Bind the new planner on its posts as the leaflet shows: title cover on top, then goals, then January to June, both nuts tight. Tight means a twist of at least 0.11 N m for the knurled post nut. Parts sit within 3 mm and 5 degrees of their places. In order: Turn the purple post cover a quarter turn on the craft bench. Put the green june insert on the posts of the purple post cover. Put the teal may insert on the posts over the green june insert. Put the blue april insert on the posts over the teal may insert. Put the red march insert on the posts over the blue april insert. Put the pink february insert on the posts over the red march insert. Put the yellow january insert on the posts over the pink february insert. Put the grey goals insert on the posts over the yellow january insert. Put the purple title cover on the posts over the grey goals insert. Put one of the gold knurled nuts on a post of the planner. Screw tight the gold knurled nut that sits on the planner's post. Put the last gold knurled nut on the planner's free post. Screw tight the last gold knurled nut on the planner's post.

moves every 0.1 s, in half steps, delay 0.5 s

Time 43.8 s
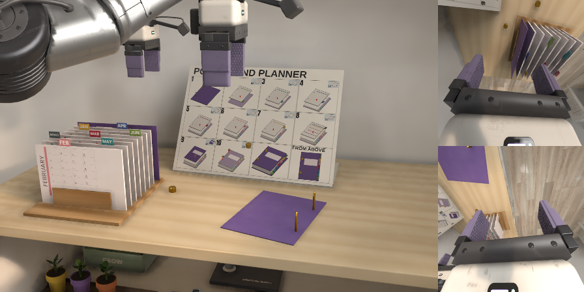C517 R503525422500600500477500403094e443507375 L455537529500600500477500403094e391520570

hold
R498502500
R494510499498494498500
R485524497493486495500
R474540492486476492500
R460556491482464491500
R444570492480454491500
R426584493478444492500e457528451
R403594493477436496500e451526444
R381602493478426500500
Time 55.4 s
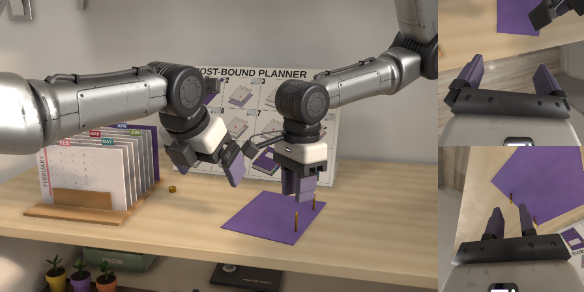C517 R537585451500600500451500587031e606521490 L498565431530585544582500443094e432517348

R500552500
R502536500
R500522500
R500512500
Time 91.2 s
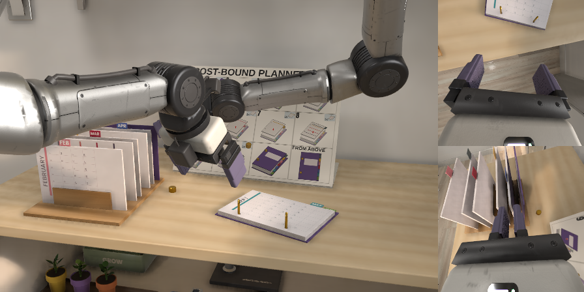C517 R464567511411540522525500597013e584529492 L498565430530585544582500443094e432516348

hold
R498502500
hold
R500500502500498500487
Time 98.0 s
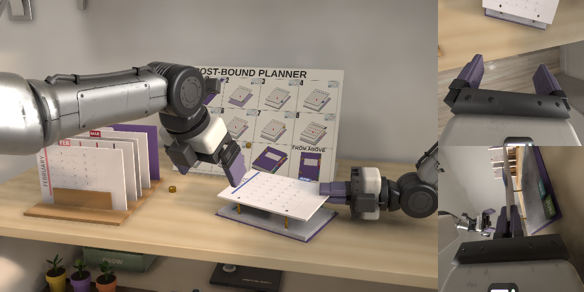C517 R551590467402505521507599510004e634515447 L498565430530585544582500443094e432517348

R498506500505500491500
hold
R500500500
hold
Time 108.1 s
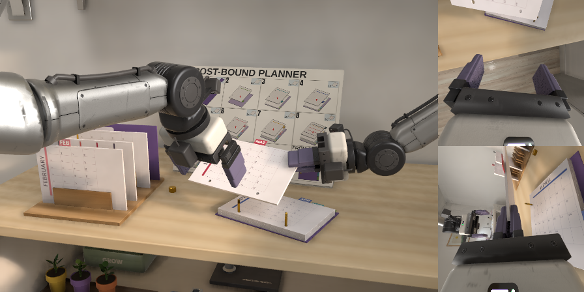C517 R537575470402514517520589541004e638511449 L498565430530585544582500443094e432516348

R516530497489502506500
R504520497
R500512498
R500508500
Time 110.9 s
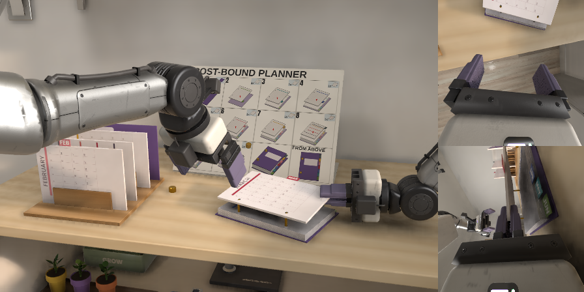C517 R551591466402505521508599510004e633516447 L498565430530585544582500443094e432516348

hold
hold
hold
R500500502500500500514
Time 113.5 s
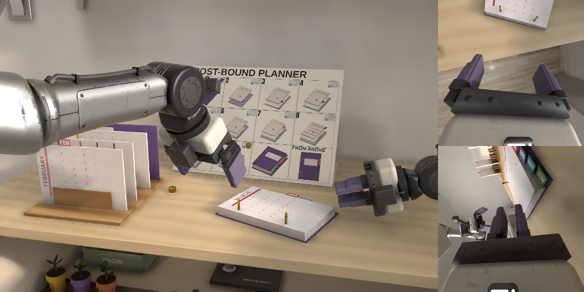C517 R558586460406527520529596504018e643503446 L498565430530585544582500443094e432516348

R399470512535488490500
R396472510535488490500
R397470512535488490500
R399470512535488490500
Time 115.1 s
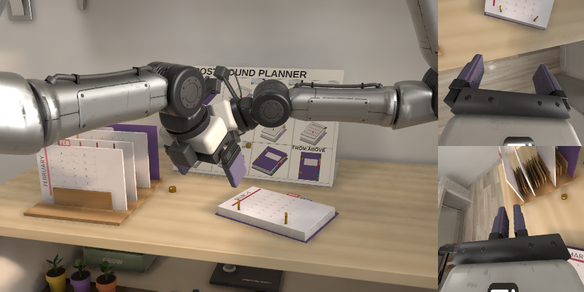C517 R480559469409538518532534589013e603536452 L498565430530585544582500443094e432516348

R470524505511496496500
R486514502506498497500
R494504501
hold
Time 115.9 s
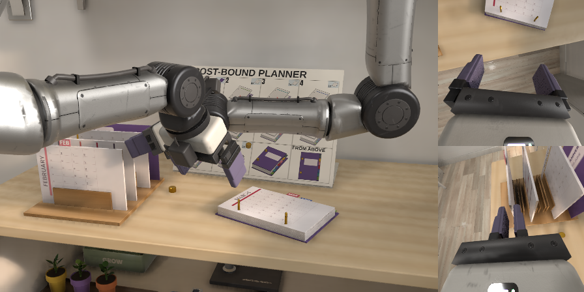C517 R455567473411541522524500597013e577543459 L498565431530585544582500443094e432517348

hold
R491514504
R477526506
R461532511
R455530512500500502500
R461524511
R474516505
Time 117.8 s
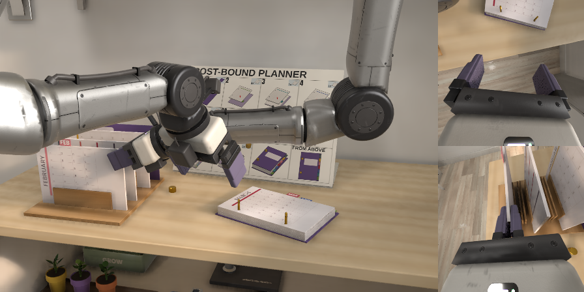C517 R445574475411540522524500597005e566544459 L498565430530585544582500443094e432517348

R514470498
R528450495
R541442493e546494520
R567450488502498500500e570490516
R589466486500496500500e590486506
R604480482498496502500e607480497
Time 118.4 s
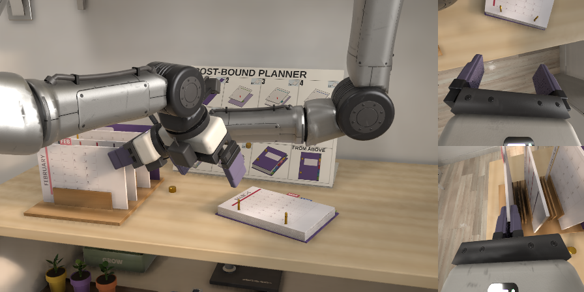C517 R445573475411541522524501597004e567544459 L498565430530585544582500443094e432517348

R609486483495496505500e611474497
R611490484487496506500e615464496
R612490488481496509500e613454498
R610492489478498512500
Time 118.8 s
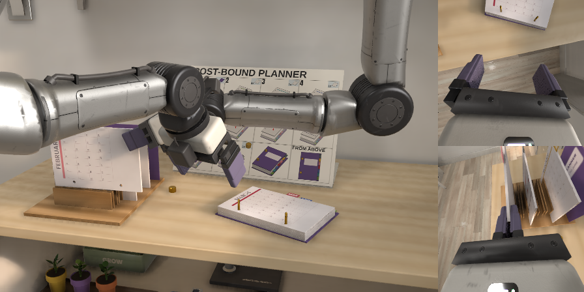C517 R456563473411541521523500597004e576542462 L498565431530585544582500443094e432517348

R606496489474498513500
R596504491470502513500
R582512496468506514500
R566520496466510514500
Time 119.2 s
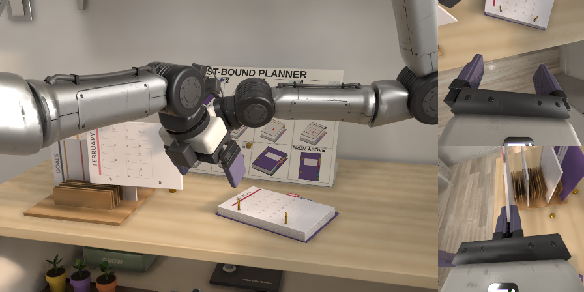C517 R478560470410540516520507598004e599537462 L498565430530585544582500443094e432517348

R559524498466510514500
R555526498466510514500
R555526500466510512500
R555526498466510512500
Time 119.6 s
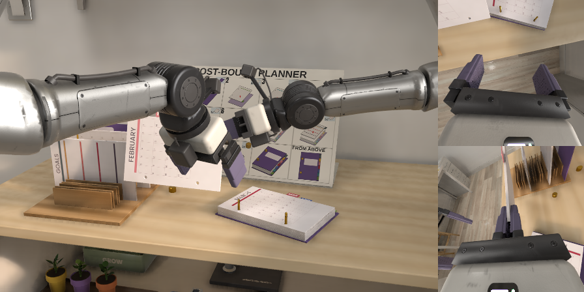C517 R499560468406534509519527594004e620526460 L498565431530585544582500443094e432517348

R555524500466512514500
R555524498466512514500
R555524498466510514500
R555526500466510514500
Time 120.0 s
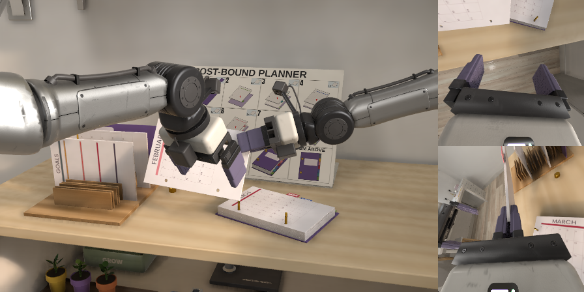C517 R512564467404526508521551583004e629519455 L498565431530585544582500443094e432517348

R555526500466510514500
R555524498464510513500
R557524498466510512500
R557524500466510514500
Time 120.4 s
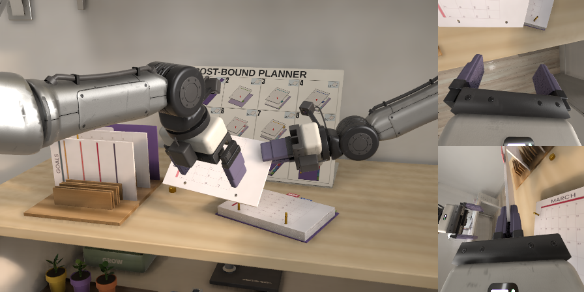C517 R523569467402519511521572566004e634514452 L498565430530585544582500443094e432517348

R555526500466510514500
R553524501466510514500
R551524501468510512500
R541530501473508509500
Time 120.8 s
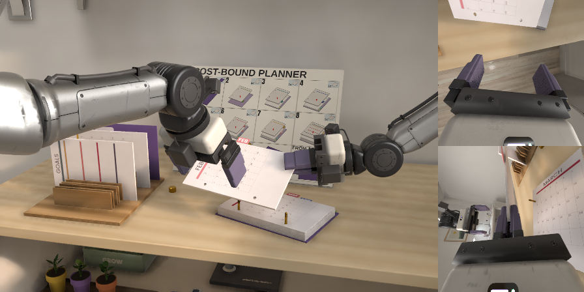C517 R534574467402513514518588545004e637511453 L498565430530585544582500443094e432517348

R530534499481506507500
R514528500
R504520499496502503500
R500512500
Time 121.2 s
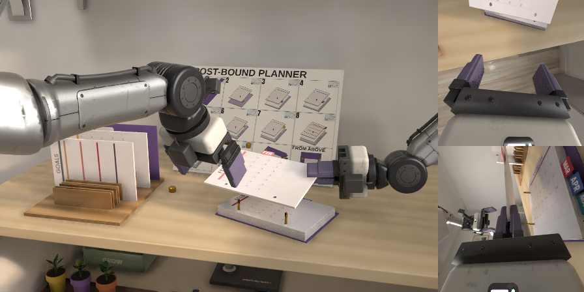C517 R546580467402507518511597522004e638510454 L498565430530585544582500443094e432517348

R500508500
hold
R500502500
hold
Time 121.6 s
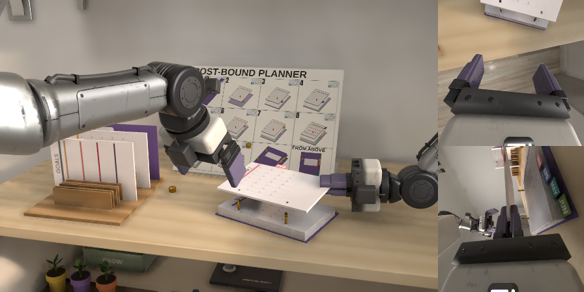C517 R551585466402505521507599510004e637512453 L498565430530585544582500443094e432517348

hold
hold
hold
hold
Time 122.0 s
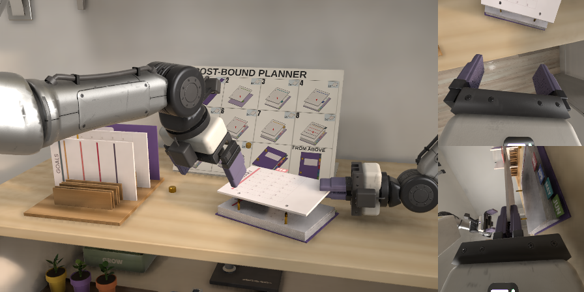C517 R551587467402505522507599510004e635513453 L498565430530585544582500443094e432517348

R500504498
R499510496
R497510496
R498508498
R500506502
R503504504
R503502504
R502502502
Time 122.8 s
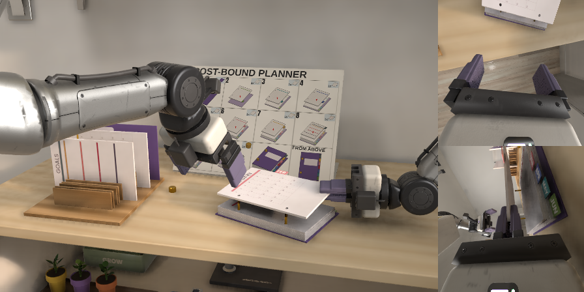C517 R551588466402505522507599510004e635514453 L498565430530585544582500443094e432517348

R502504500
R502506498
R500506498504500497500
R500504498505500495500
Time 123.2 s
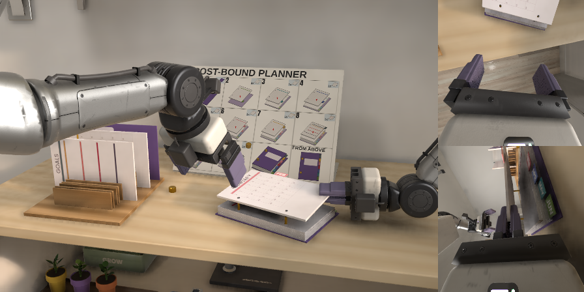C517 R551590466402505522507599510004e634515452 L498565430530585544582500443094e432517348

R498502500509500492500
R498502500509500492500
hold
hold
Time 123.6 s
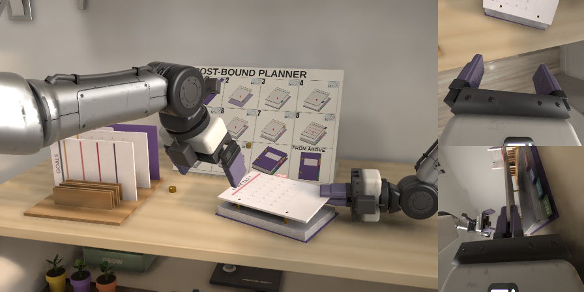C517 R551591466403505522507599510004e633515452 L498565430530585544582500443094e432517348

hold
R498500500500500500514
R500500500500500500509
hold
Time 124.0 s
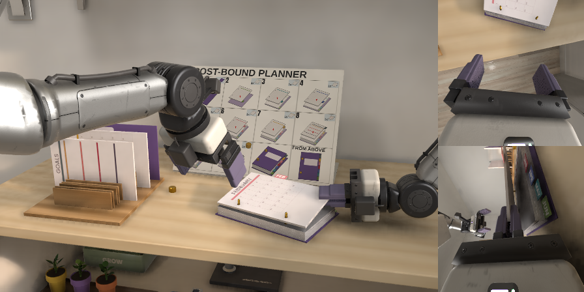C517 R551591466403509522513598515004e634515452 L498565430530585544582500443094e432517348

hold
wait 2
R500500500498502498505
R500502500493502495500
R500504500486502492500
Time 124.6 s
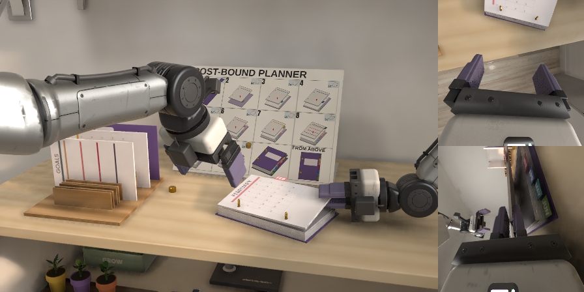C517 R551591466403509522513598515013e634515452 L498565430530585544582500443094e432517348

R500508500479504487500
R504508497477504486500
R509508492477504486500
R522506484482502489500
R536504475
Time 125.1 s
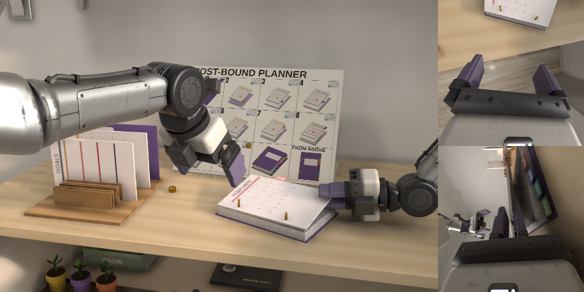C517 R551591466403511523514598513013e634514451 L498565430530585544582500443094e432517348

R539484471504498497500
R530456476515494495500
R505434493523492492500
R475428510531490490500
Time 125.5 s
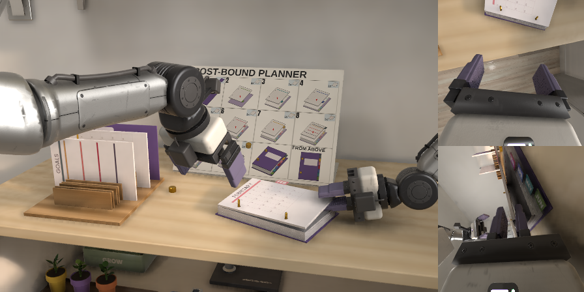C517 R552593465405523522523597498018e637512452 L498565430530585544582500443094e432517348

R443436524535488490495
R421450534535486490500
R410462540535486490500
R404468543537486489500
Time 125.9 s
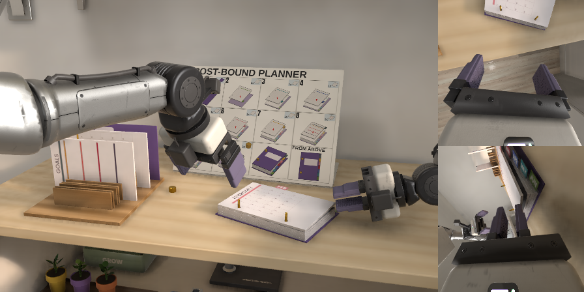C517 R558589460406526521527596498018e641506451 L498565430530585544582500443094e432517348

R404470543537488489500
R402470544535488490500
R404468543535488490500
R404468545534488488500
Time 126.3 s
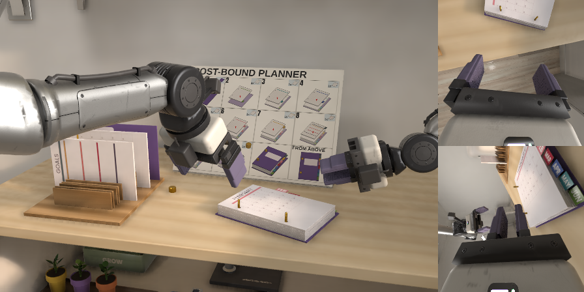C517 R549577464406529520533592522018e645501451 L498565430530585544582500443094e432517348

R404470545534488488500
R402470546534486488500
R404470543535486490500
R404470543537488489500
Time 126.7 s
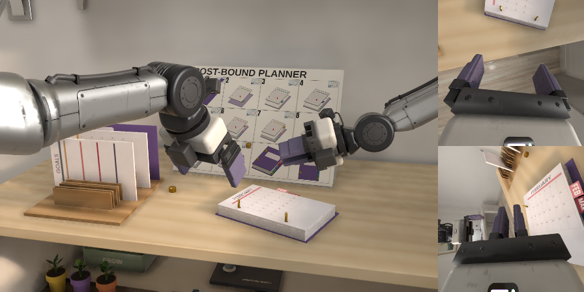C517 R529570473407531519537580548013e638510451 L498565430530585544582500443094e432517348

R404470543537488489500
R404470543534488488500
R406478543534488488500e417524572
R410490540532488488500e415518568
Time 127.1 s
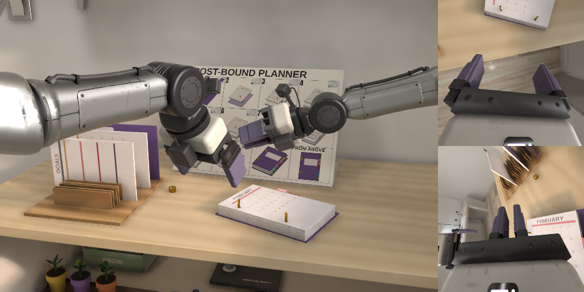C517 R509564483408535519538562569013e627521457 L498565430530585544582500443094e432517348

R415506537533488490500
R419520535531488490500
R428530531529490491500
R440534527525490492500
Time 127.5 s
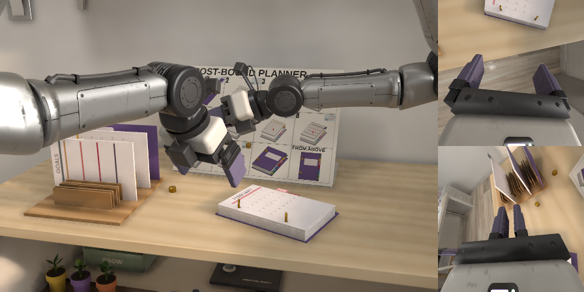C517 R490558492409537520535539585013e611529468 L498565430530585544582500443094e432517348

R456532518519492493500
R472524511511496496500
R485514505506498497500
hold
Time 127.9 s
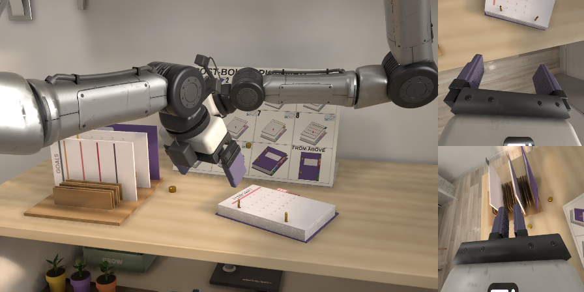C517 R472559500410539521529516594013e594533480 L498565430530585544582500443094e432517348

hold
hold
R500500500
hold
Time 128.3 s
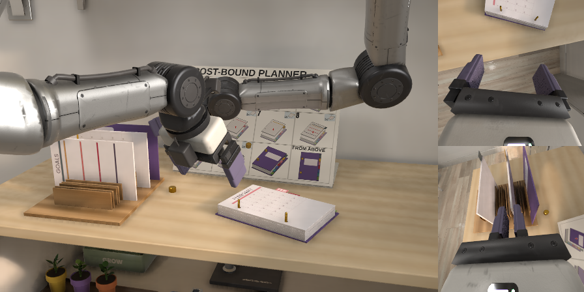C517 R462565504411540522524501597013e583534484 L498565431530585544582500443094e432517348

hold
hold
R489510504
R477522508
R461532511
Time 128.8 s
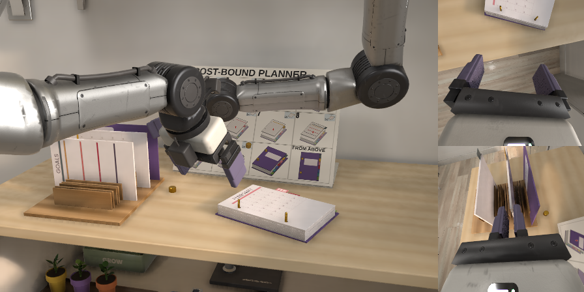C517 R461566505411541522524500597013e582534484 L498565430530585544582500443094e432517348

R457532512
R463524509
R475514506
R486506502
hold
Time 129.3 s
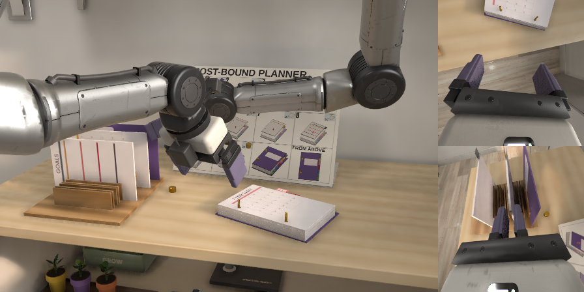C517 R459568506411541522524500597013e580534485 L498565430530585544582500443094e432517348

R500500500
R502500500500500500487
hold
R500500500
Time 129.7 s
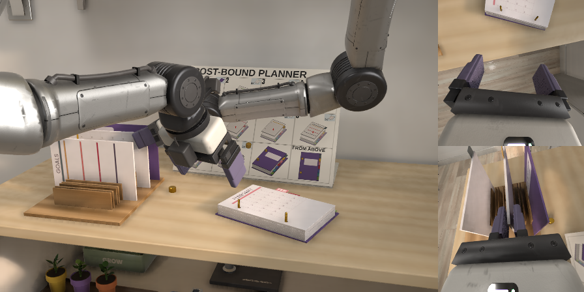C517 R452573507411541522524500597013e571535485 L498565430530585544582500443094e432517348

hold
hold
hold
hold
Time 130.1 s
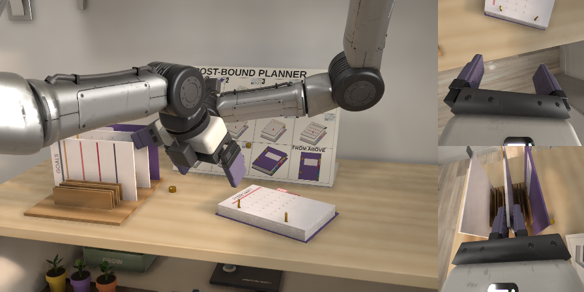C517 R451573508411541522524500597013e571535485 L498565430530585544582500443094e432517348

hold
R506484499
R516468497
R532448494
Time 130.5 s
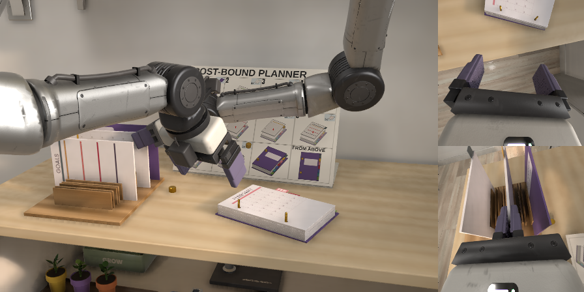C517 R451573507411541521524500597004e571535485 L498565430530585544582500443094e432517348

R547440490
R572448481500502502500
R595468473500504502500
R609484464496506503500
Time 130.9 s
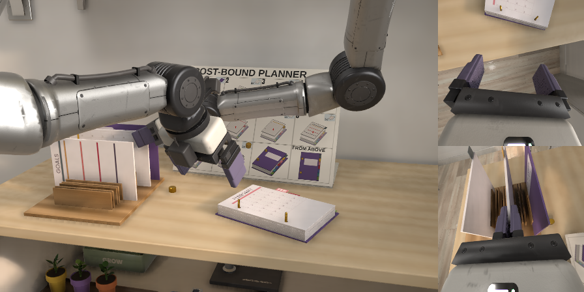C517 R452571507412541522524500597004e571535485 L498565430530585544582500443094e432517348

R611488464493508505500
R609490462485510509500
R609492460480512512500
R606496459476512512500
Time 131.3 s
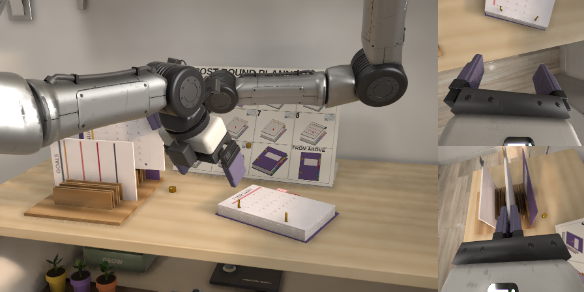C517 R463561504412541522525500597004e582533486 L498565431530585544582500443094e432517348

R603500460472512515500
R587510466468510516500
R572520471467510518500
R559526475465508518500
